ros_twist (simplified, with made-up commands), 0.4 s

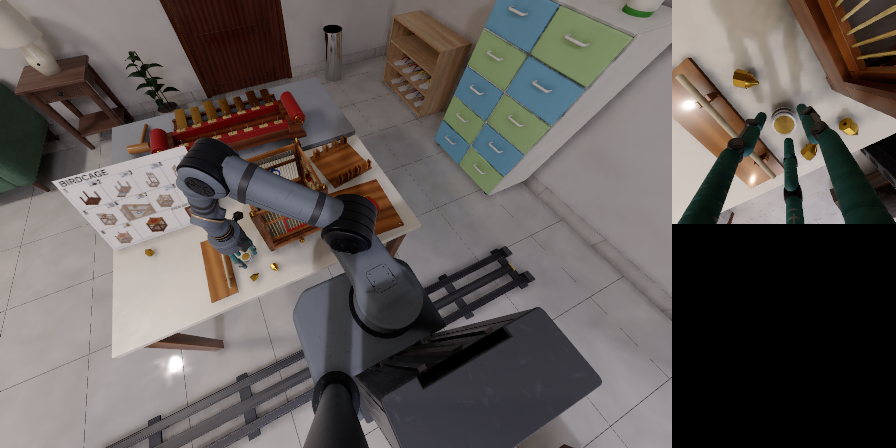R 444 320 36, -1 0 -100, 18 -98 0, 56. Base. Camera 1 142 874, 45 -20 -87, -41 -91 0

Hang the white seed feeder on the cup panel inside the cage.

twist: {linear: {x: 0.000, y: 0.000, z: -0.001}, angular: {x: 0.00, y: 0.00, z: 0.00}}
gripper: {position: 0.030}
cmd_vel: {linear: {x: 0.000, y: 0.000}, angular: {z: 0.000}}
